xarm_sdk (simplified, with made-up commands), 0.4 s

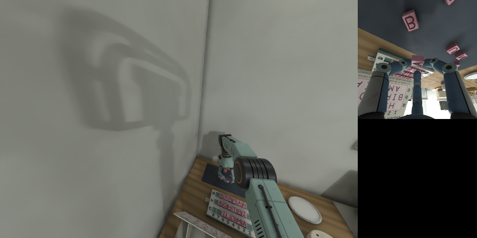R 547 -147 70, -43 -7 -90, -34 -91 23, 26, tips 0 -22 147, 19 12 146, -16 9 145. Base. Camera 66 203 742, 90 -7 -44, -7 -100 0
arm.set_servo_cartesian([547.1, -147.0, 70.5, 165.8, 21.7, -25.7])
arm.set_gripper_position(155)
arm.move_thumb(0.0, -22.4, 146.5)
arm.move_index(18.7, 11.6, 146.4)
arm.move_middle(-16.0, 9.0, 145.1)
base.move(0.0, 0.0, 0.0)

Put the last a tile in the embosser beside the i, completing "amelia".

arm.set_servo_cartesian([484.1, -95.0, 70.9, 166.1, 22.1, -74.6])
arm.set_gripper_position(66)
arm.move_thumb(0.0, -19.7, 145.6)
arm.move_index(16.1, 8.0, 144.9)
arm.move_middle(-15.9, 8.9, 145.2)
